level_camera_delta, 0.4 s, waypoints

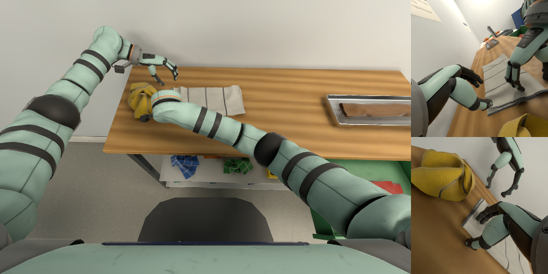R -115 491 372, -1 100 10, -5 -10 99, 46, tips 12 8 104, 18 67 106, 3 67 105. L -140 431 474, 36 92 -17, -92 32 -24, 40, tips 12 -13 104, 18 -65 105, 3 -66 105. Base. Head 0 55. Camera 1355, 0 88 47, 100 0 0

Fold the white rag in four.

R500504504496500500482t501515499i500492499m500496499 L500500500t500500500i500501500m500500500 B500500500 E500500
